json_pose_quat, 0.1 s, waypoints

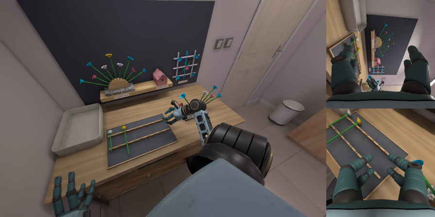R 410 -422 131, 68 29 -67, 38 -92 -2, 31, tips 19 -24 131, 19 23 131, -19 23 131, -19 -23 131. L 397 70 198, 89 -46 6, -2 8 100, 112, tips 19 66 131, 19 -66 131, -19 -66 131, -19 66 131. Base. Head -47 43. Camera 107 -62 652, 50 -53 -69, -73 -68 0
{"right": {"position": [0.410, -0.422, 0.131], "rotation": [0.086, -0.896, -0.174, -0.398], "gripper": 0.031, "thumb": [0.019, -0.024, 0.131], "index": [0.019, 0.023, 0.131], "middle": [-0.019, 0.023, 0.131], "ring": [-0.019, -0.023, 0.131]}, "left": {"position": [0.397, 0.070, 0.198], "rotation": [0.633, 0.575, 0.374, 0.358], "gripper": 0.112, "thumb": [0.019, 0.066, 0.131], "index": [0.019, -0.066, 0.131], "middle": [-0.019, -0.066, 0.131], "ring": [-0.019, 0.066, 0.131]}, "base": [0.000, 0.000, 0.000], "head": [-0.822, 0.754]}

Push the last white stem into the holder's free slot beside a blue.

{"right": {"position": [0.442, -0.367, 0.123], "rotation": [0.129, -0.926, -0.167, -0.313], "gripper": 0.030}, "left": {"position": [0.397, 0.071, 0.198]}, "head": [-0.808, 0.755]}
